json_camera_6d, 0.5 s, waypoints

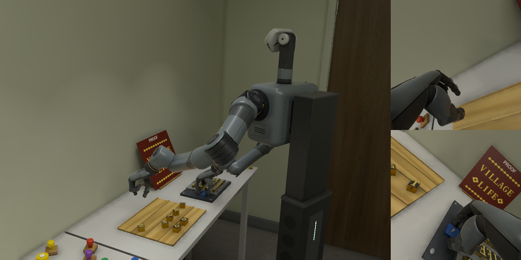R 43 317 1793, -2 96 28, -89 -14 43, 27, tips 16 24 124, 25 67 125, 6 69 124, -14 43 56. L -242 276 1530, -5 96 28, 97 11 -19, 16, tips 16 -24 123, 25 -68 125, 6 -44 75, -13 -40 66. Base. Camera 1613, 2 -96 -27
{"right": {"position": [0.043, 0.317, 1.793], "rotation": [-0.451, 0.238, -0.860, -0.893, -0.140, 0.429], "gripper": 0.027, "thumb": [0.016, 0.024, 0.124], "index": [0.025, 0.067, 0.125], "middle": [0.006, 0.069, 0.124], "ring": [-0.014, 0.043, 0.056]}, "left": {"position": [-0.242, 0.276, 1.530], "rotation": [0.217, -0.267, 0.939, 0.975, 0.110, -0.194], "gripper": 0.016, "thumb": [0.016, -0.024, 0.123], "index": [0.025, -0.068, 0.125], "middle": [0.006, -0.044, 0.075], "ring": [-0.013, -0.040, 0.066]}, "base": [0.000, 0.000, 0.000]}

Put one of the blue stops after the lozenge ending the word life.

{"right": {"position": [0.044, 0.306, 1.792], "rotation": [-0.451, 0.238, -0.860, -0.892, -0.137, 0.430], "gripper": 0.031, "thumb": [0.017, 0.022, 0.123], "index": [0.026, 0.069, 0.124], "middle": [0.006, 0.069, 0.124], "ring": [-0.013, 0.043, 0.056]}, "left": {"position": [-0.242, 0.275, 1.530], "rotation": [0.216, -0.267, 0.939, 0.975, 0.110, -0.194], "gripper": 0.016, "thumb": [0.016, -0.023, 0.124], "index": [0.025, -0.069, 0.125], "middle": [0.006, -0.044, 0.074], "ring": [-0.013, -0.040, 0.066]}, "base": [0.000, 0.000, 0.000]}
